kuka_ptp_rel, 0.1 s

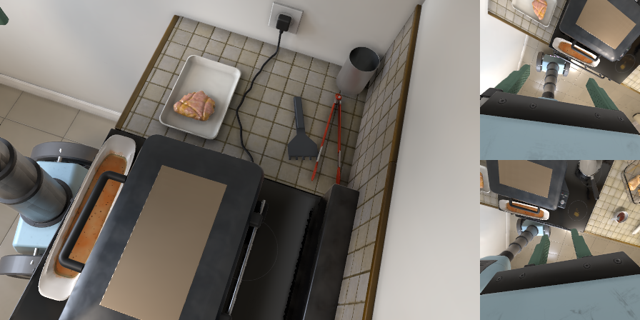R joints -4 132 26 78 130 -106 -5, 355 -454 584, 13 0 -99, 22 -97 3, 42. L joints 145 5 -110 75 143 -93 60, 378 -15 533, 6 -1 -100, -3 -100 1, 110. Torso joints 451. Camera 646 -389 883, 6 40 -92, 100 4 8

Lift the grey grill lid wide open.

R: PTP_REL {A1 3.82, A2 -4.43, A3 -1.10, A4 5.98, A5 -2.26, A6 1.64, A7 -0.30}
L: PTP_REL {A1 -0.70, A2 1.29, A3 -0.94, A4 2.99, A5 -1.65, A6 2.85, A7 0.03}
